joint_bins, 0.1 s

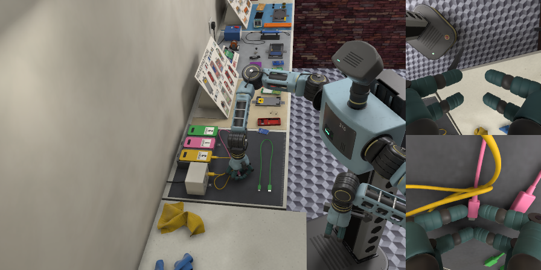R joints 95 49 -120 106 -91 61 47, 442 -198 -7, -1 7 -100, -99 -15 0, 11, tips 19 -14 108, 19 13 108, -19 6 111, -19 -6 111. L joints 122 93 -104 137 -78 103 91, 312 318 201, 0 0 -100, 70 71 0, 26, tips 19 21 109, 19 -21 109, -19 -21 109, -19 21 109. Torso joints 678. Base. Camera 844 914 1321, -17 -73 -66, -94 31 -11

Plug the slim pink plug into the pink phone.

128 128 128 128 128 128 128 0 128 130 127 128 125 127 128 126 126 128 130 126 128 128 128 128 128 128 128 58 128 128 128 128 128 128 128 128 128 128 128 128 128 128 128 128
